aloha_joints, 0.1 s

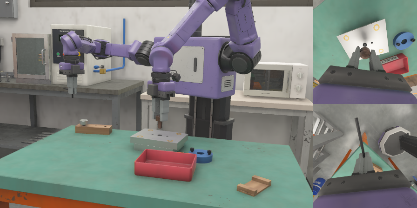R joints 133 86 54 119 -46 -116 -7, 411 -381 151, 0 0 -100, -98 21 0, 5. L joints 153 4 29 121 -14 -46 46, 400 97 114, 0 0 -100, 20 98 1, 30. Torso joints 720. Base. Camera 1257 768 360, -77 -62 -18, -63 78 2
[2.673, 0.071, 0.507, 2.109, -0.243, -0.808, 0.797, 0.32, 2.316, 1.510, 0.941, 2.082, -0.804, -2.021, -0.127, 0.05, 0.720, 0.000, 0.000, 0.000]

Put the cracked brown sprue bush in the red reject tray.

[2.675, 0.070, 0.508, 2.110, -0.242, -0.807, 0.798, 0.22, 2.317, 1.511, 0.941, 2.082, -0.804, -2.022, -0.128, 0.00, 0.720, 0.000, 0.000, -0.010]
